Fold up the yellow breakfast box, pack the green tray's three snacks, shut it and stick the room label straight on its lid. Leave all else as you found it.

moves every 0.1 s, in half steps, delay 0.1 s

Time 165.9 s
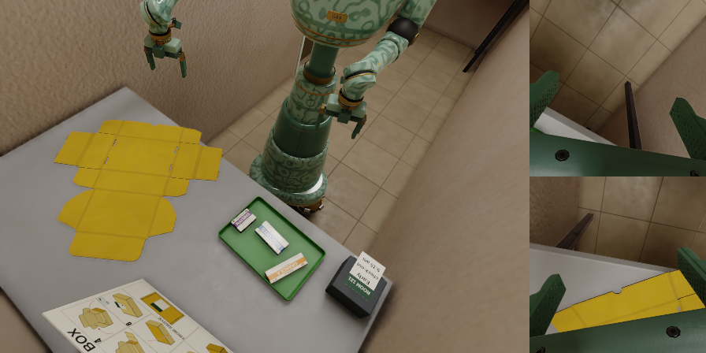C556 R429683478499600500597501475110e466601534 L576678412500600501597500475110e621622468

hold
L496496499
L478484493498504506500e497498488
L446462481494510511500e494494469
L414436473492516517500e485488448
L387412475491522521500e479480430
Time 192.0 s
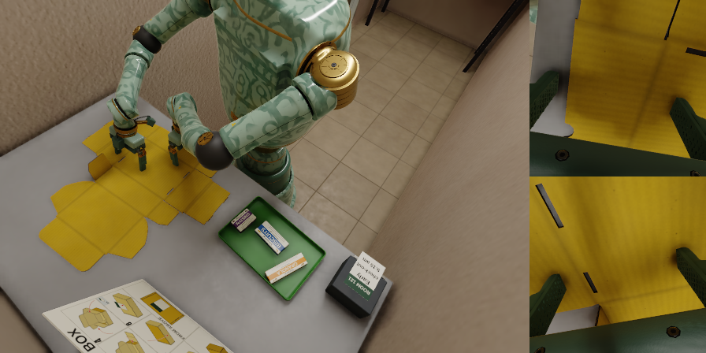C556 R403722403487597481582500443109e416657484 L452721413496600494446493416110e485640356

L488506486
L485504478499498502500
L483502476
L488496483
L490488484
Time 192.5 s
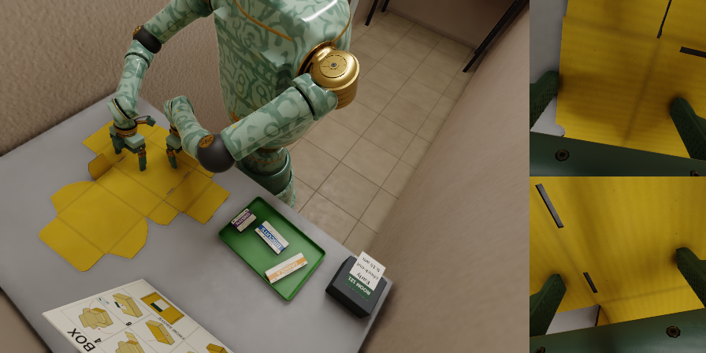C556 R403722403487597481582500443109e416657484 L451721411497600496446495416110e486641354

L488476483
L485466480
L481458475
L481456472
L493470492
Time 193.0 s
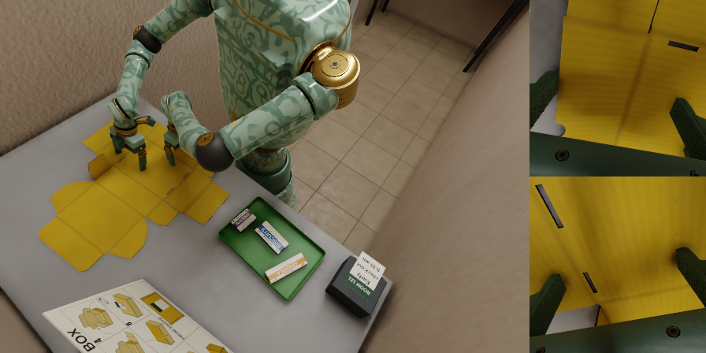C556 R403722403487597481582500443109e416657484 L450716410497600496445495416110e485636352

L512494520496500502500
R506532502 L518530532487500507500
L515554527479500514500
L500538503478500515500
R506532502506498502500 L488504480482500514500
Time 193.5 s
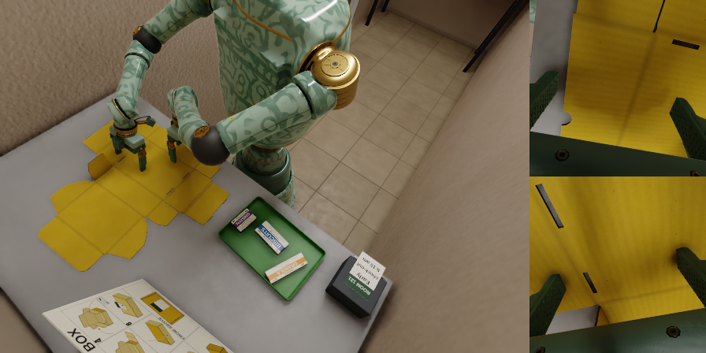C556 R404722403487597481582500443109e416657483 L451717412491599486447484417110e483636357

L483472474483500512500
L488456480484500510500
L485450478489500507500
L478454467
L470466454
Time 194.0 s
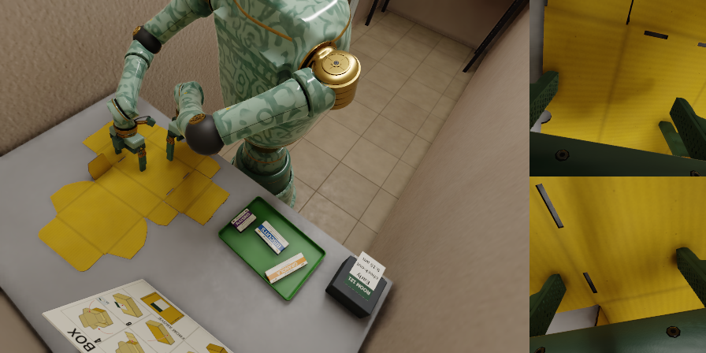C556 R404722403488597482582500443109e416657483 L448710407481594472449466421110e480630359

L467480448
L464486446
L464488446
L465500447
L468516450502500497500
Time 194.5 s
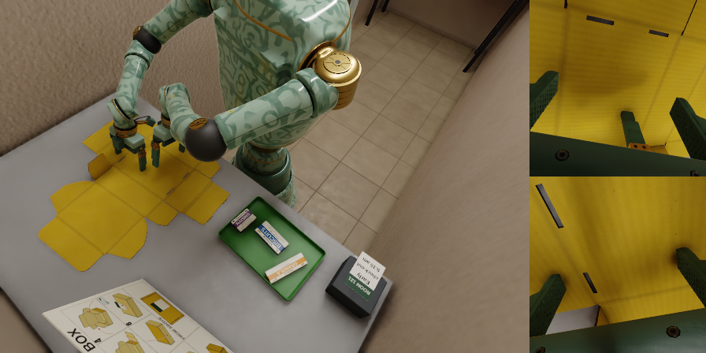C556 R404722403488598482582500443109e416657483 L440704395481594472449466421110e482625351

L473530456505500497500
L474538462507500495500
L479550471508500496500
L486552479508500496500
L493536487
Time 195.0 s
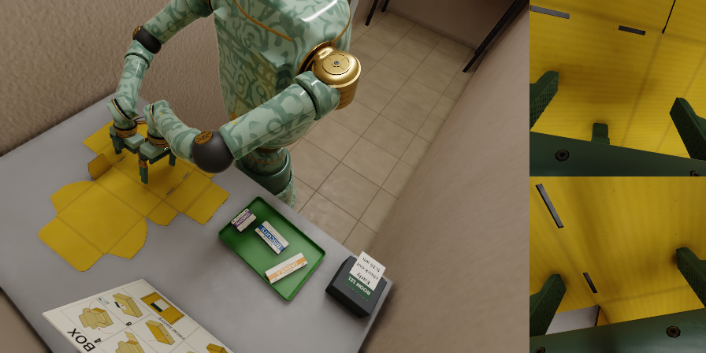C556 R404722403488598482582500443109e416657483 L433712384485596476448472419110e486631347

hold
hold
hold
L513476523507500495500
L530454546512500491500
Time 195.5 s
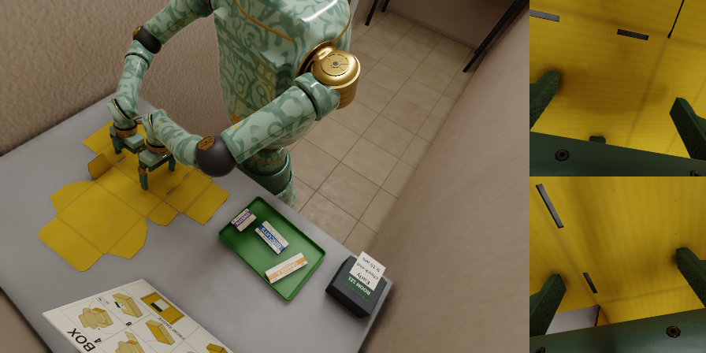C556 R404722403488598482582500443109e416657483 L433717383485596478448473419110e487634347

L540458562515500491500
L545478572512500491500
L549496577511500493500
L548504578511500493500
L549506577511500493500
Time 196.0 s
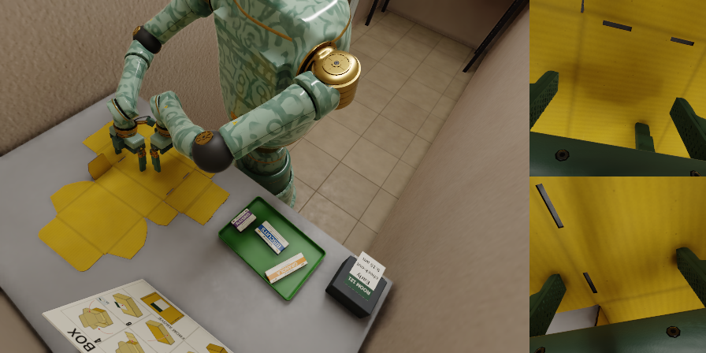C556 R404722403488598482582500443109e416657483 L442709397491599487446484417110e485631348

L545506572509500492500
L528504545
hold
hold
hold
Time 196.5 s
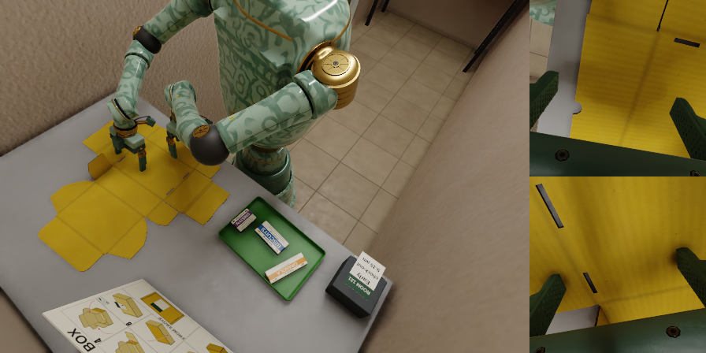C556 R404722403488598482582500443109e416657483 L452710413496600493446492416110e483633354

hold
hold
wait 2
L498534493
L497564490500502500500
L498558493
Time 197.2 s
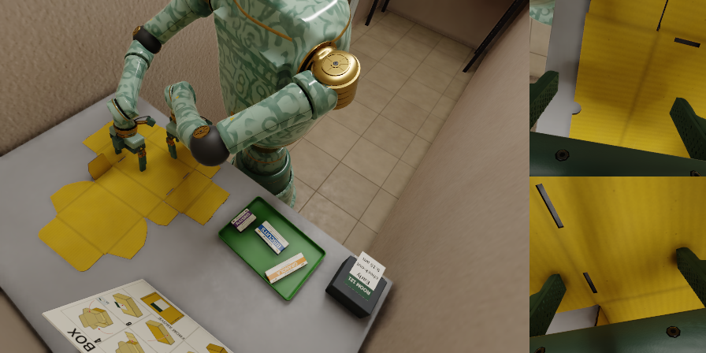C556 R404722403488598482582500443109e416657483 L452712413496600494446492416110e483634354

L500532497
L498520499
L497518498
L498512499
hold
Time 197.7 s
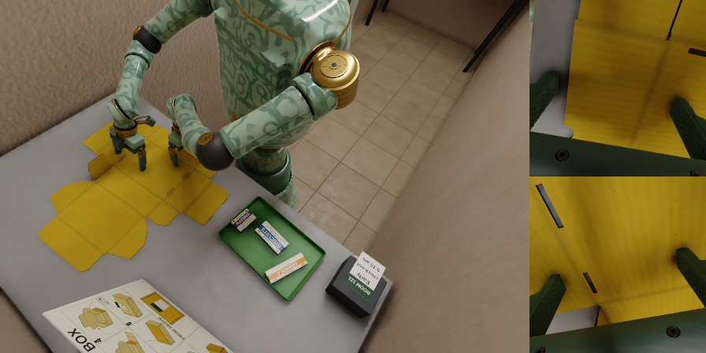C556 R404722403488598482582500443109e416657483 L452721412496600494445493417110e485640355

hold
L495510491
L490508484
L485506478
L481504472
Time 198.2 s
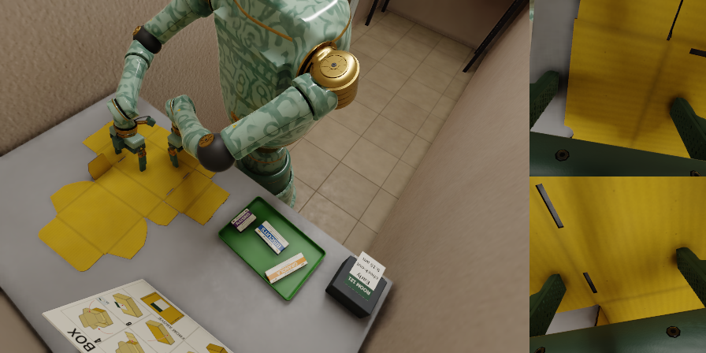C556 R404722403487597481582500443109e416657483 L452721412497600496445495417110e486641355

L485504478
hold
hold
R506536502 L489502481
R506538502 L486500479
L486496479
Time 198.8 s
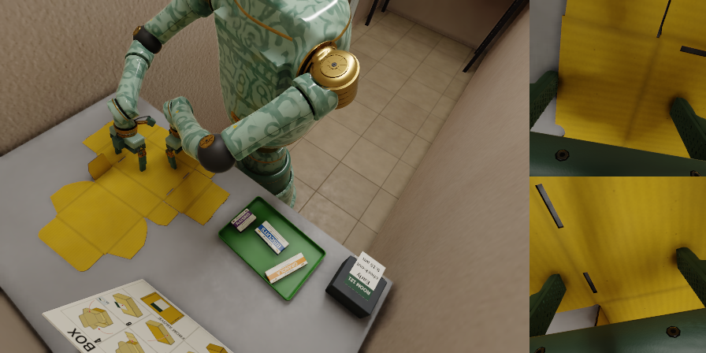C556 R404722403487597481582500443109e416657483 L451721410497600496445495417110e486640354

L486492482
L485486483
L484480482
L483474479
L481470475
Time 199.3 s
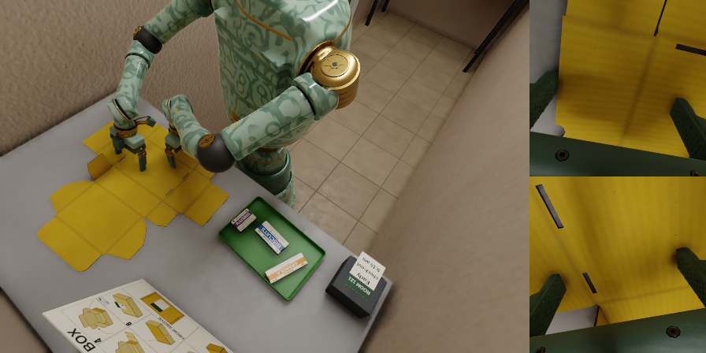C556 R404722403487597481582500443109e416657483 L451719410497600496444495417110e486638353

L478470473
L477470471
L480482474
hold
hold
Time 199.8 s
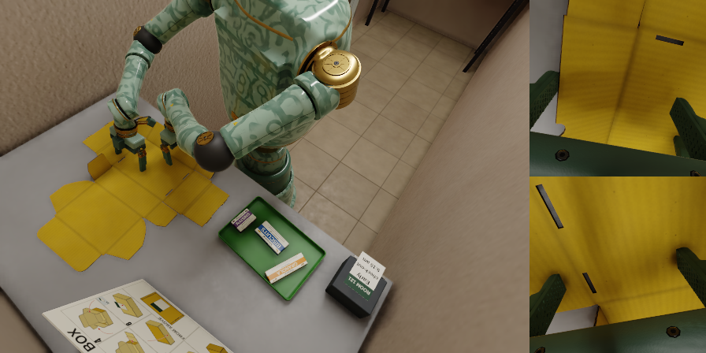C556 R404722403487597481582500443109e416657483 L449711407498600496444495417110e485633350

hold
L497502498
L507506511493500505500
L514532521487500510500
L514554521478500515500
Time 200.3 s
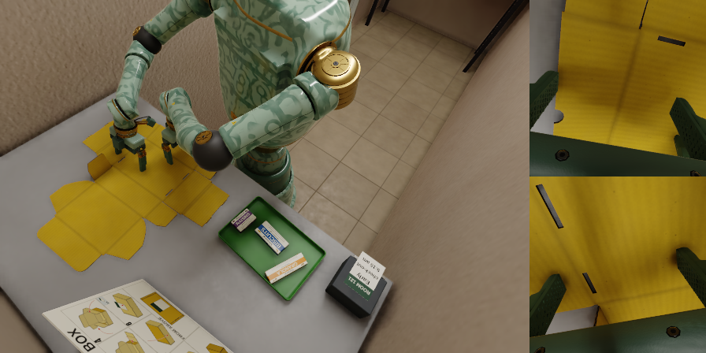C556 R404722403487597482582500443109e416657483 L450712408495600493444492417110e485633350

L500538503478500515500
L486504482482500514500
L481472475483500512500
L485454480483500512500
L478450470485500509500
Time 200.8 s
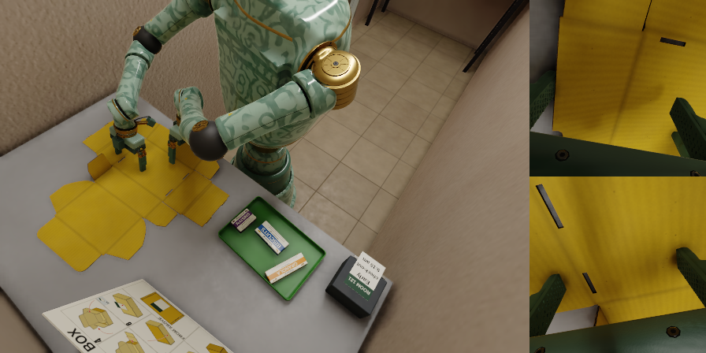C556 R404722403487597481582500443109e416657483 L450715408483596476447471421110e482634358

L471456459
L464466446
L459478439
L457484438
L460488441
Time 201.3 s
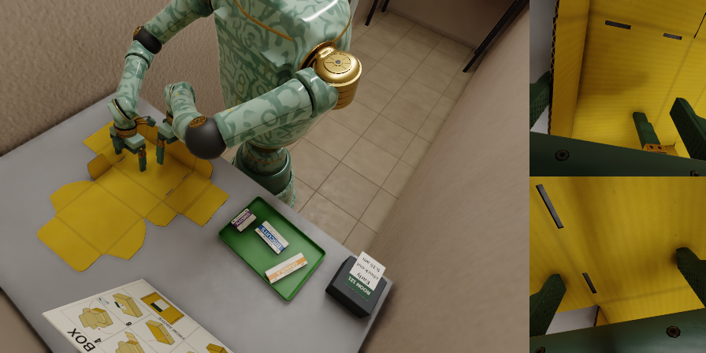C556 R404722403487597481582500443109e416657483 L444706399481594472447466422110e481626353

L462500442500500500500
L462514442501500498500
L466530450505500497500
L471540456507500495500
L476550466507500495500
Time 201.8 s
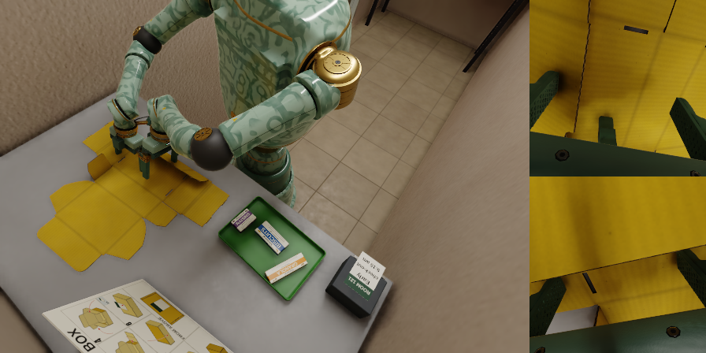C556 R404722403487597482582500443109e416657483 L435708386483595475447470421110e485627347

L479558468505498497500
L482554471
hold
hold
L487538477
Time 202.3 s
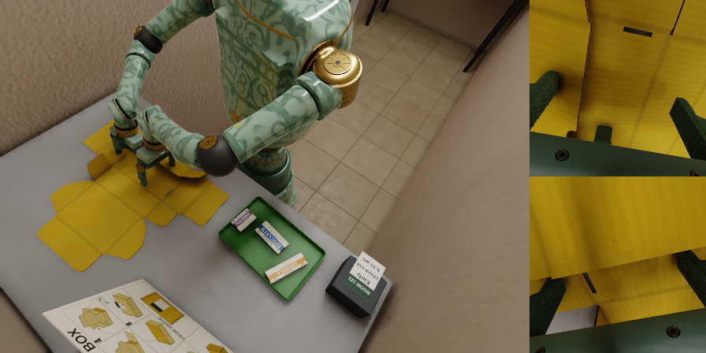C556 R404722403487597481582500443109e416657483 L433712384489598485444481419110e487631345

hold
hold
hold
hold
L506492505493498505500
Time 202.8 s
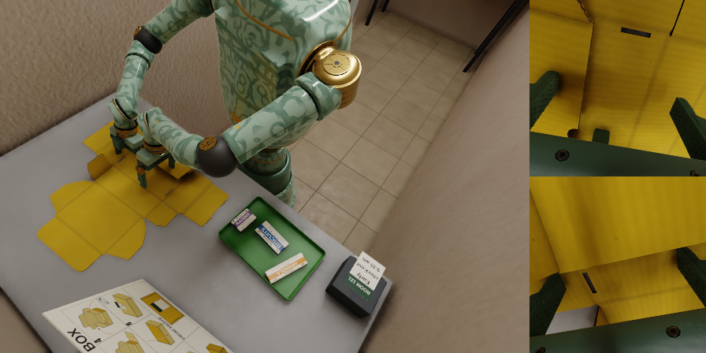C556 R404722403487597481582500443109e416657483 L433714383488598483445479419110e487632346

L526462528500498500500
L555478546507498495500
L578512549511500493500
L596532537512498491500
L599534517515496491500
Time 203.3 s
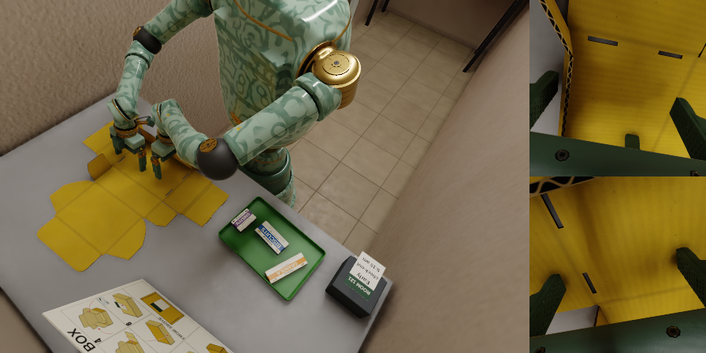C556 R404722403487597481582500443109e416657483 L446712392492599488445486418110e488631343

L589532481516486490500
L572528447519476489500
L548516433513468493500
L528506433507464495500
L512502443501462498500
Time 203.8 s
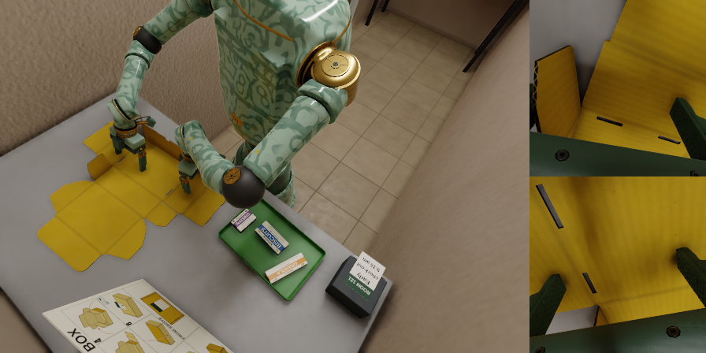C556 R404722403487597482582500443109e416657483 L464718385499600500458499409110e502635329

L502502448501460498500
L494502452500460500500
L488502457500460500500
L484502469500462500500
L479502478500462500500
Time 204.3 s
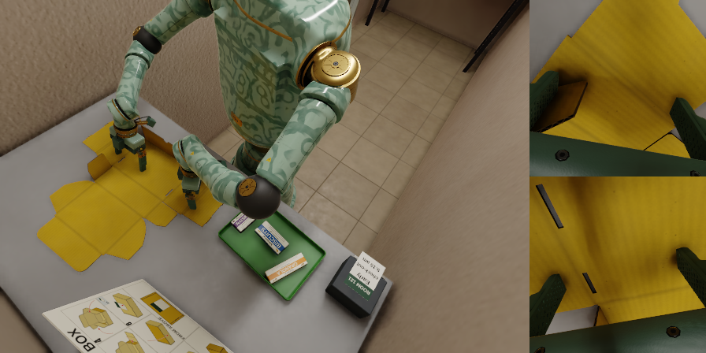C556 R404722403487597482582500443109e416657483 L465718372499600500496500400110e510634323

L475500490500460500500
L474500497500460500500
L474500507500460500500
L474502517501460498500
L475502529501460498500
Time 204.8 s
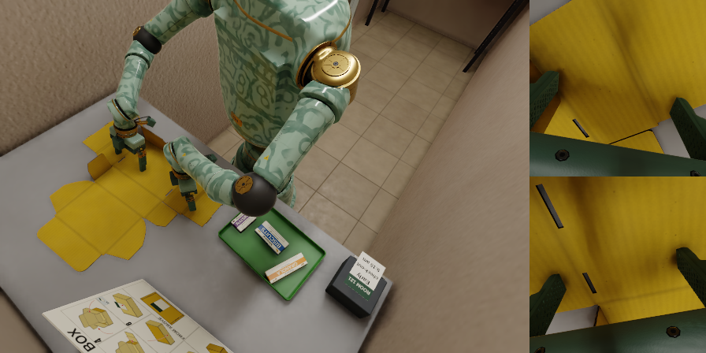C556 R404722403487597482582500443109e416657483 L459718371500600500531500405110e508634324

L478504534500462500500
L484506543502462501500
L491510554502460501500
L500514561500460500500
L507516559500464500500
